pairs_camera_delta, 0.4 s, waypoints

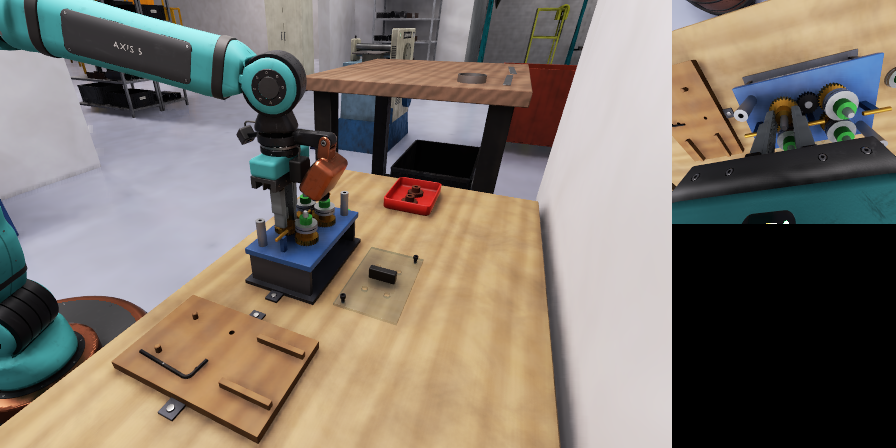R -90 -13 627, 0 87 50, 42 -45 79, 22. Camera 412, 0 -87 -49

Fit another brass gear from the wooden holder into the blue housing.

position x=+0 y=+10 z=+6 grip=-5
